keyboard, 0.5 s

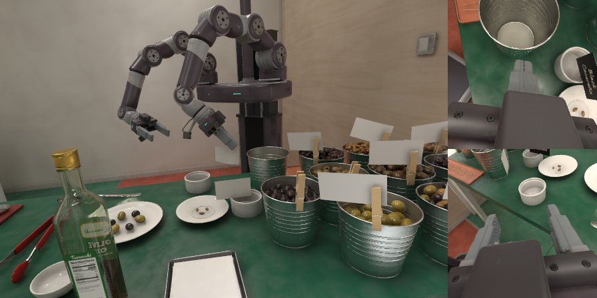R -273 208 946, 73 34 -59, -63 1 -78, 68. L 15 222 775, 66 73 -16, -23 0 -97, 0. Camera 376, -2 29 96, 100 7 0

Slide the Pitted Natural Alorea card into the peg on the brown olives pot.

L> d9 f60 w7
